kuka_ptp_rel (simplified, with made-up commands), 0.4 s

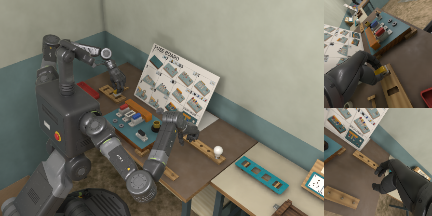R joints 123 103 -97 129 81 -75 27, 362 -416 172, 0 0 -100, 100 0 0, 28, tips 15 25 125, 24 68 125, 7 68 125, -10 41 66, -21 39 59. L joints 115 60 -120 100 132 -56 -68, 447 234 72, 0 0 -100, -1 100 0, 15, tips 15 -31 124, 23 -61 125, 6 -60 126, -10 -40 62, -21 -40 56. Torso joints 222. Base. Camera -507 -1193 1272, 53 58 -62, 74 -67 1

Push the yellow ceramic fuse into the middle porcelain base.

R: PTP_REL {A1 0.10, A2 -0.04, A3 0.15, A4 -0.03, A5 0.13, A6 -0.16, A7 -0.01}
R: GRIP(28.2)
L: PTP_REL {A1 6.29, A2 -4.22, A3 1.40, A4 8.07, A5 -1.38, A6 2.81, A7 13.55}
L: GRIP(0.0)
L: SET_ring({ring_x 0.1, ring_y -0.4, ring_z -3.1})
L: SET_little({little_x 0.6, little_y -1.2, little_z -2.2})
SET_torso({t1 -0.9})
